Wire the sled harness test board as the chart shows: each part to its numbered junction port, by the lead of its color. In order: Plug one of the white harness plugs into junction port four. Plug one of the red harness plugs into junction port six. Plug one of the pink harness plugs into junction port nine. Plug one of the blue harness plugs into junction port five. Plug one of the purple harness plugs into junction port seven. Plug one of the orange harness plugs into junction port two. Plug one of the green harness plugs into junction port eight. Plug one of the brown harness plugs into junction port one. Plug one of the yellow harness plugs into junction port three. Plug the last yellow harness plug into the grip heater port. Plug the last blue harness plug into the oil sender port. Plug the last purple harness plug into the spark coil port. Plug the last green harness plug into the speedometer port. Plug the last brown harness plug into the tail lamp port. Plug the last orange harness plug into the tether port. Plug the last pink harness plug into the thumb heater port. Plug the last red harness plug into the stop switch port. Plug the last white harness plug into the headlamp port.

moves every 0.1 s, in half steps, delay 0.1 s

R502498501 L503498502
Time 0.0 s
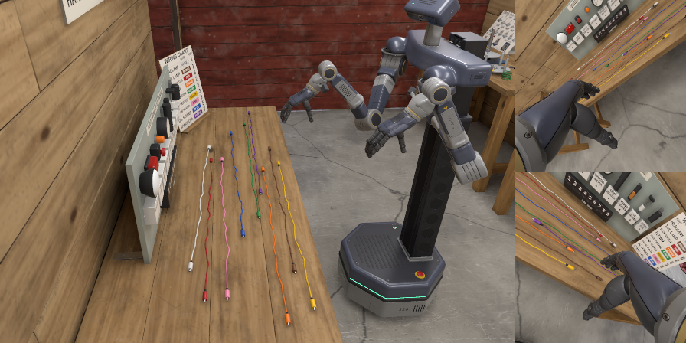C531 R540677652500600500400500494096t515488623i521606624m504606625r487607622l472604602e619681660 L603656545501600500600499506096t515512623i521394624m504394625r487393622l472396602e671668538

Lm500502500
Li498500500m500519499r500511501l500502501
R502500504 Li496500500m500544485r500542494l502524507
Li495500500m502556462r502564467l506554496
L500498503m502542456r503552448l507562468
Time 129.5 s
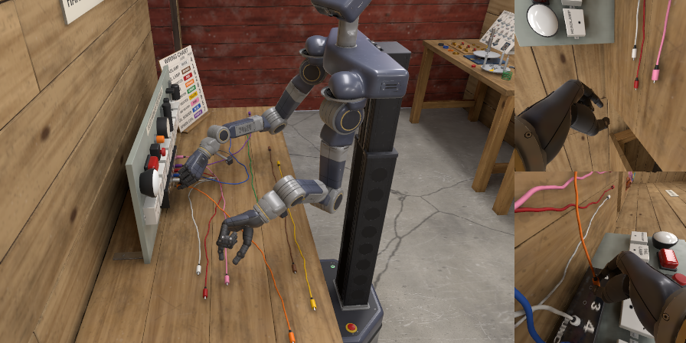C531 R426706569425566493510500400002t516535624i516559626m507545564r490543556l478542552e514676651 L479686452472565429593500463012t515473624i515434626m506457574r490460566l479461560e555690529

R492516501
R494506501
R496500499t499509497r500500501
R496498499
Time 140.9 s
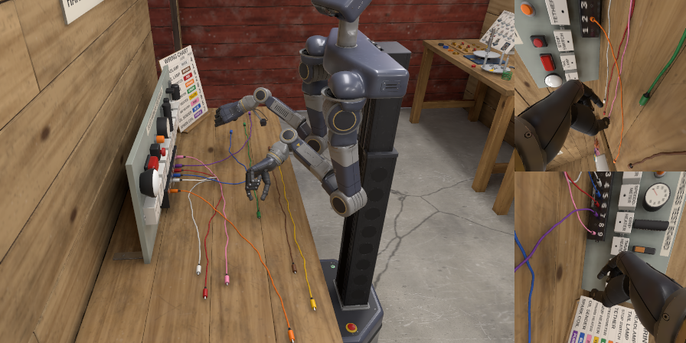C531 R458687671450564558424500435013t515527624i515566626m506544574r490540566l478539559e558690627 L498700543500564423600501500012t515473624i515434626m506457574r490460566l479461560e566690523

R522492597500524500500 L504544515501490498500
R521492585500522500500 L503544507501492498500
R516492570500518500500 L500538503500494500500
R510494541502510501500 L500524500500496500500
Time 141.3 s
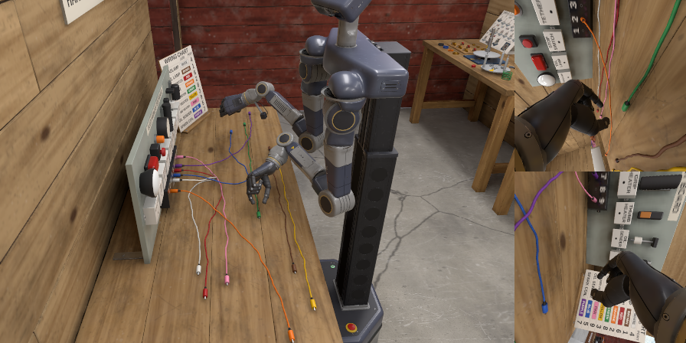C531 R462686692460564566414500448013t515527624i515566626m506544574r490540566l478539559e554690634 L499709547505564423600500507012t515473624i515434626m506457574r490460566l479461560e562690523

R504498515503504500500 L501510498
hold
R502498497500500500500
hold
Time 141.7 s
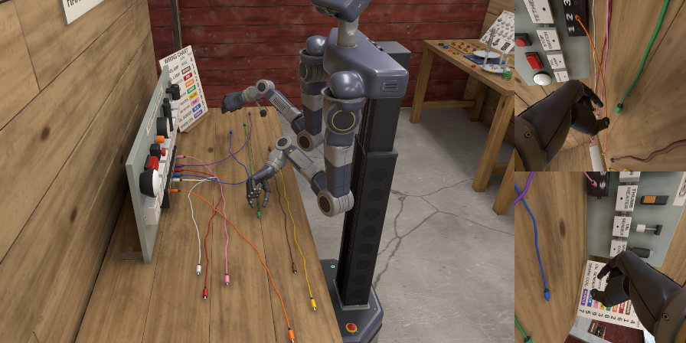C531 R463686696463564567413500451013t515527624i515566626m506544574r490540566l478539559e554690635 L499711547506564423600500508012t515473624i515434626m506457574r490460566l479461560e562690523

R503498500
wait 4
R502498497 L502500497
hold
hold
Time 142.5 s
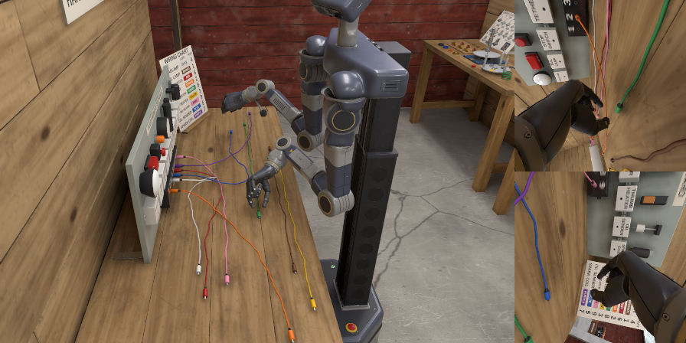C531 R463686696463564567413500451013t515527624i515566626m506544574r490540566l478539559e554690635 L499711547506564423600500508012t515473624i515434626m506457574r490460566l479461560e562690523

L503500500
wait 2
L501514498
L501528498
L501532498
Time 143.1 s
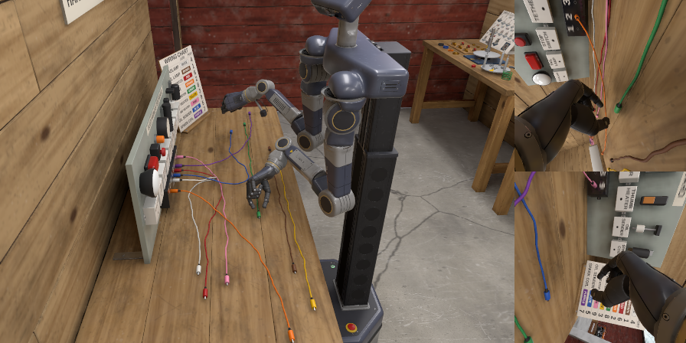C531 R463686696463564567413500451013t515527624i515566626m506544574r490540566l478539559e554690635 L499714547506564423600500508012t515473624i515434626m506457574r490460566l479461560e563690523

L501528498
L501522498
L501514498
L501508498
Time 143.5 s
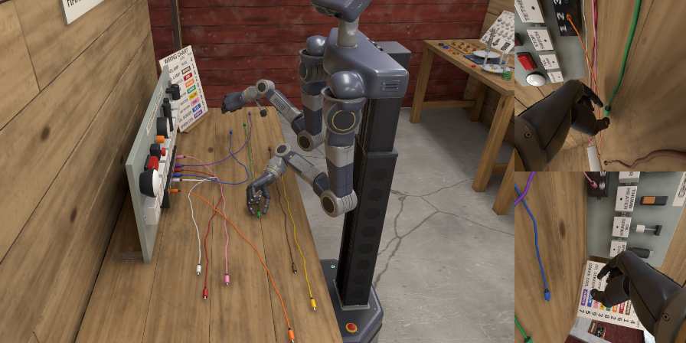C531 R463686696463564567413500451013t515527624i515566626m506544574r490540566l478539559e554690635 L499719547506564423600500508012t515473624i515434626m506457574r490460566l479461560e564690523

hold
hold
Lt500496500i501505500
Lt500495500
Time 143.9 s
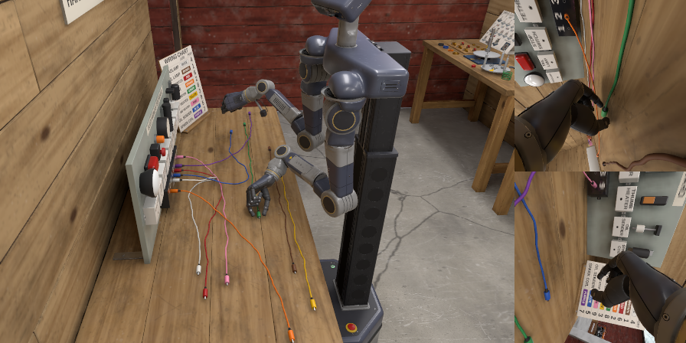C531 R463686696463564567413500451013t515527624i515566626m506544574r490540566l478539559e554690635 L499720547506564423600500508011t515472624i515434626m506457574r490460566l479461560e564690523

Li501506500
Lt500496500i500506500
Lt500496500i500506500
Lt500496500i500506500
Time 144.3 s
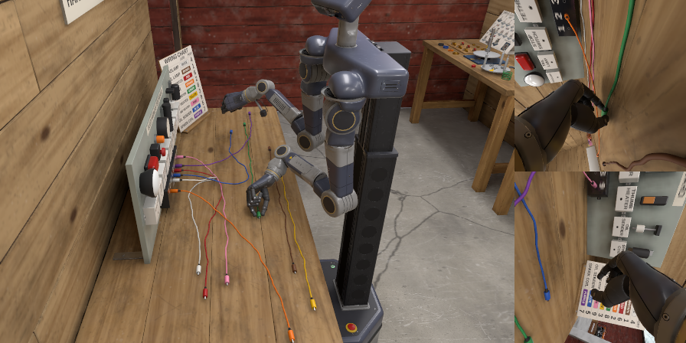C531 R463686696463564567413500451013t515527624i515566626m506544574r490540566l478539559e554690635 L499720547506564424600500508003t515467624i516441626m506457574r490460566l479461560e564690523

Lt500498499i501504498
Lt501492497i502510496m500500498r500500498l500499498
Lt502485495i503515494m500500497r500500497l501500497
Lt501483494i502515494l501499497
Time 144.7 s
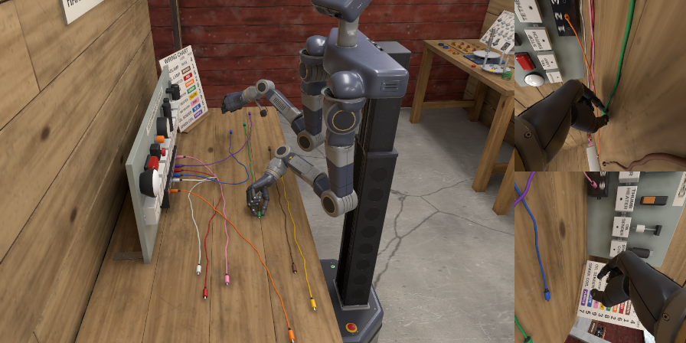C531 R463686696463564567413500451013t515527624i515566626m506544574r490540566l478539559e554690635 L499720547506564424600500508002t515467624i517444625m506456573r490460564l479461558e564690523

Lm500500497r500500497l501499497
Li502515494m500500497r500500497
Lt502484495m500500497l500500498
Lm500500497r500500497l500500498
hold
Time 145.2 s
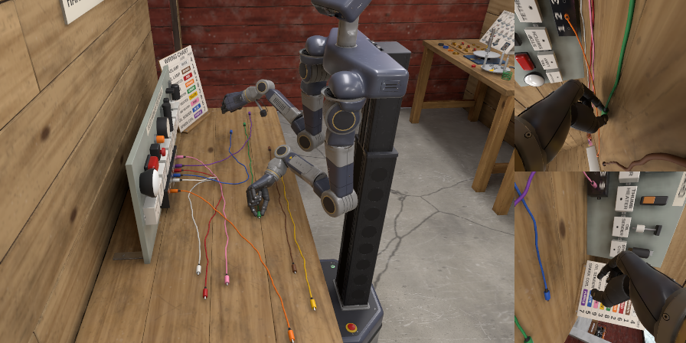C531 R463686696463564567413500451013t515527624i515566626m506544574r490540566l478539559e554690635 L499720547506564424600500508001t515466624i516444625m506456568r490460560l479460554e564690523

Lm500500497r500499497l500499498
hold
L503496500m500500497l500499498
L503482500500504500500m500500497r500499499
L503464500500508500500
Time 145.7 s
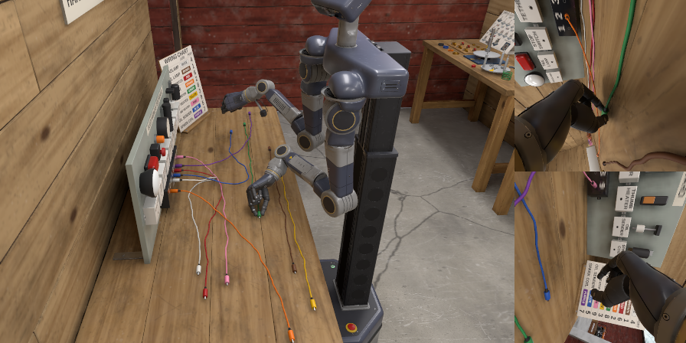C531 R463686696463564567413500451013t515527624i515566626m506544574r490540566l478539559e554690635 L499718547505564423600500507001t515466624i516444625m506456565r490459557l478459552e565690523

L502442501500518500500
L498426506500526500500m500499499r499499499
L488432521500532500500
L473448535500536500500
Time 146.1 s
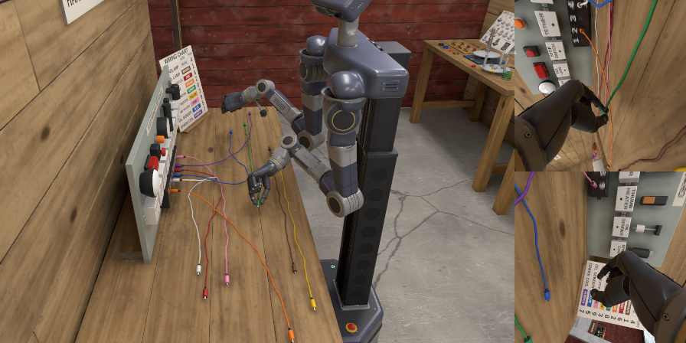C531 R463686696463564567413500451013t515527624i515566626m506544574r490540566l478539559e554690635 L497705549492564424599500489001t515466624i516444625m506455563r490458556l478459551e569689522

L455466554500536500500
L444480568500536500500
L438488574500538500500
L438490574502538501500e423494505
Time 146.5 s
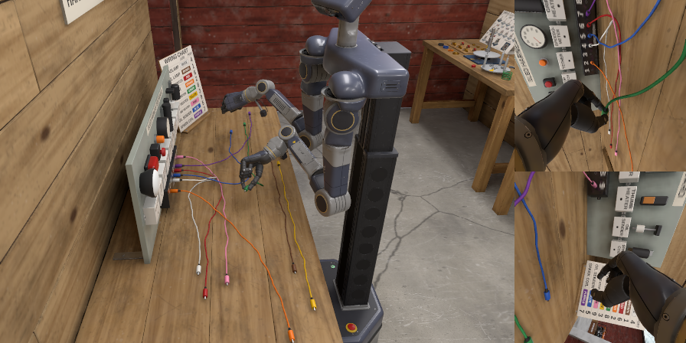C531 R463686696463564567413500451013t515527624i515566626m506544574r490540566l478539559e554690635 L484699564471564429592499462001t515466624i516444625m506455563r490458556l478459551e555690524

L440490575502536501500e425490506
L439492572502536501500e433488509
L440494575502538501500
L438496574502538501500
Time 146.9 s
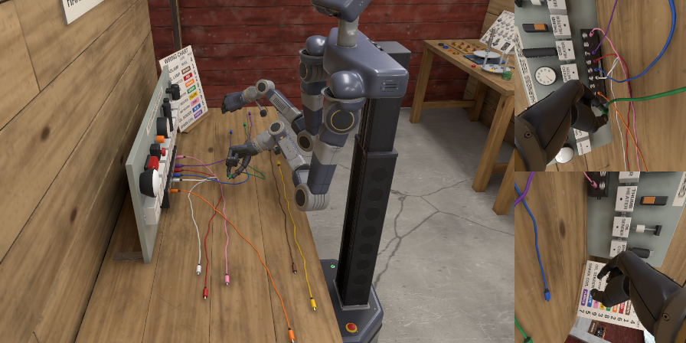C531 R463686696463564567413500451013t515527624i515566626m506544574r490540566l478539559e554690635 L470698581452564440578500438001t515466624i516444625m506455563r490458556l478459551e539687526

L437498573503538500500
L437500573503538500500
L437504573502538501500
L437504573502538501500
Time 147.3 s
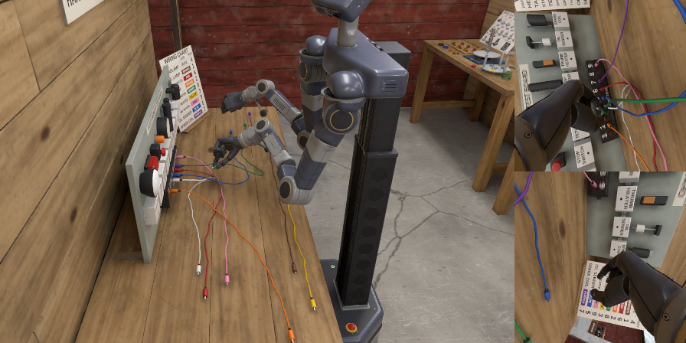C531 R463686696463564567413500451013t515527624i515566626m506544574r490540566l478539559e554690635 L455698598437564455557499418001t515466624i516444625m506455563r490458556l478459551e526682528

L436504570503538500500
L436504570503538500500
L436506567503538500500
L436508560501538498500
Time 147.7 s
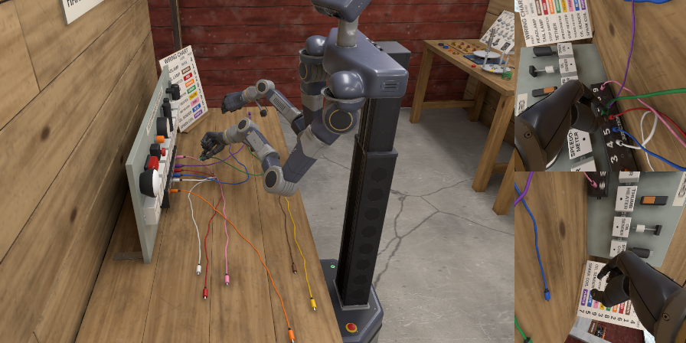C531 R463686696463564567413500451013t515527624i515566626m506544574r490540566l478539559e554690635 L440699615427564475532499405001t515466624i516444625m506455563r490458556l478459551e514675532

L437512544501536498500
L440516529503532500500
L450516516504522501500
L461512507503512500500
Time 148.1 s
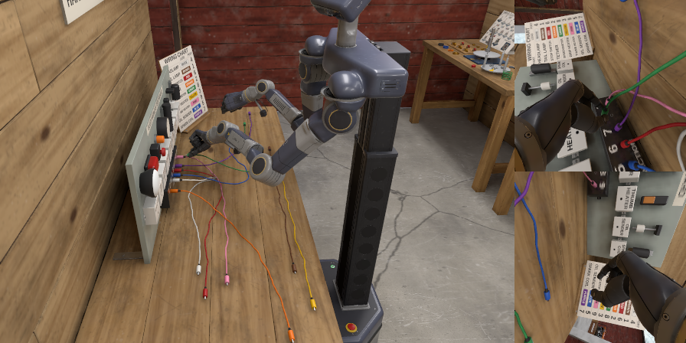C531 R463686696463564567413500451013t515527624i515566626m506544574r490540566l478539559e554690635 L427702624424564492510499401001t515466624i516444625m506455563r490458556l478459551e505666535

L479508502502506501500t503484494r500499499
L493502500
hold
hold
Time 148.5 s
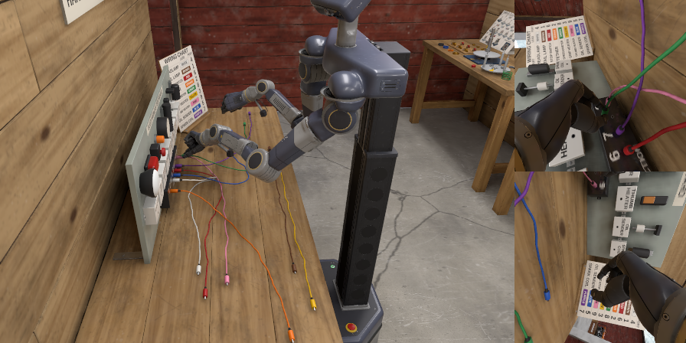C531 R463686696463564567413500451013t515527624i515566626m506544574r490540566l478539559e554690635 L423703625423564494508500400001t516466624i516444625m506455563r490457556l478459551e504665535

hold
Lt501489497i502510497
L501500498t501493498i501506498
L500502497r500500501
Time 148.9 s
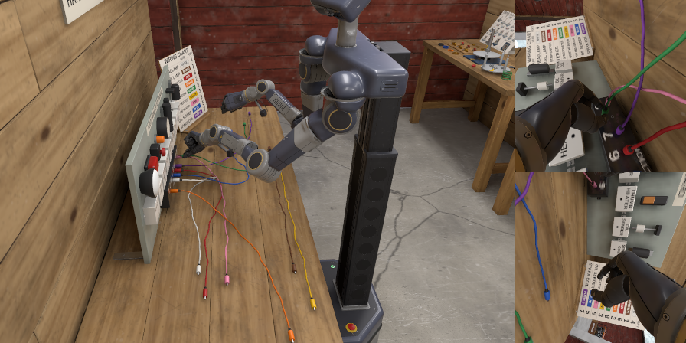C531 R463686696463564567413500451013t515527624i515566626m506544574r490540566l478539559e554690635 L423703624423564494508500400002t516466624i516443626m506455563r490457556l478459551e504665535

L497510498500502497500m500500501
L493520495501504496500t500493498
L491524496
L491520496501502498500
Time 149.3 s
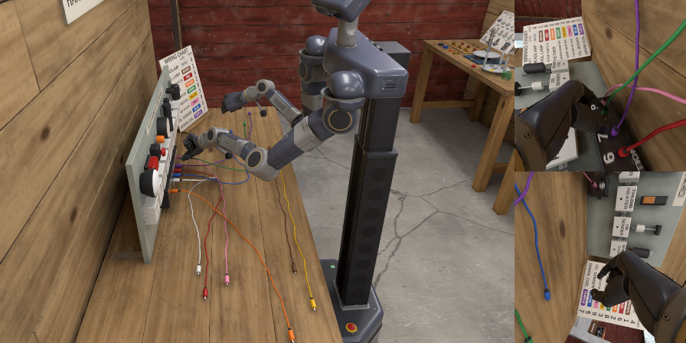C531 R463686696463564567413500451013t515527624i515566626m506544574r490540566l478539559e554690635 L421708624425566495506500400002t516466624i516443625m506455564r490457557l478459551e503663536

L494510498
L495504497
L497502498
L497498498
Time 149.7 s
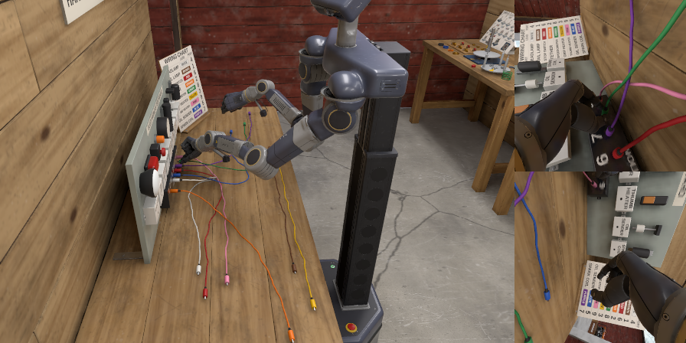C531 R463686696463564567413500451013t515527624i515566626m506544574r490540566l478539559e554690635 L420710624425566496506500400002t516466624i516443625m506455564r490457557l478459551e502662537

L497498498
hold
L497498498i501504499
L495496497t499505502i499495502m500501502r500501502l501501502
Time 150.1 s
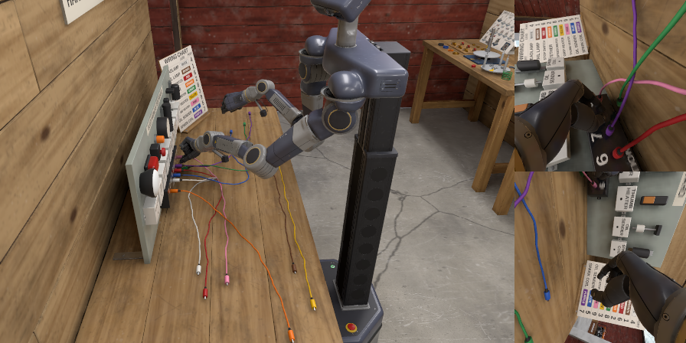C531 R463686696463564567413500451013t515527624i515566626m506544574r490540566l478539559e554690635 L418710624425566496506500400000t516461622i517448624m506455564r490457557l478459551e501661537

L496496495t499501502i500499502m500501511r500503509l501502508
L498498496i500500501m500501510
L498498496t499496501i500504500
Lt499495500
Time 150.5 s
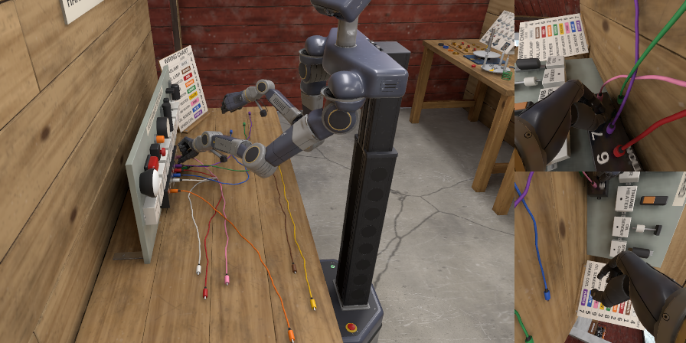C531 R463686696463564567413500451013t515527624i515566626m506544574r490540566l478539559e554690635 L417709623425566496506500400000t515462625i517447626m506456574r490460565l479461559e501661537

L501498498t500496500
Lt501492498i502508498m500500499
Lt501486495i502514495m500500497r500499498l500500498
Lt501493498i501508498r500500497l501500497
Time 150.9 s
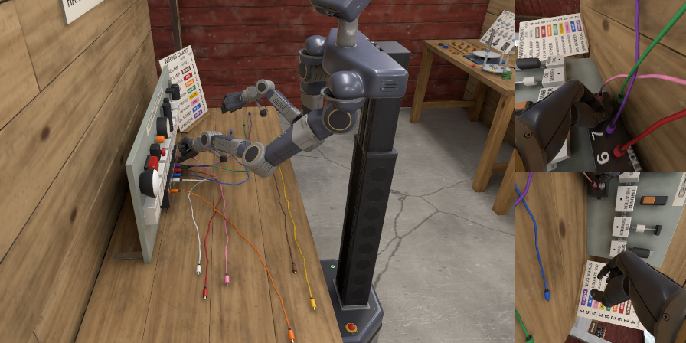C531 R463686696463564567413500451013t515527624i515566626m506544574r490540566l478539559e554690635 L417709623425566496506500400000t515459625i517449626m506456573r490460565l479461559e501660538

Lt501495498i501505498m500500497r500500497
Lt501497499i501502499m500500497r500500497l500500498
Lt500498499i500499500m500500499r500499499
Li500498501m500500502r500499501l500500501
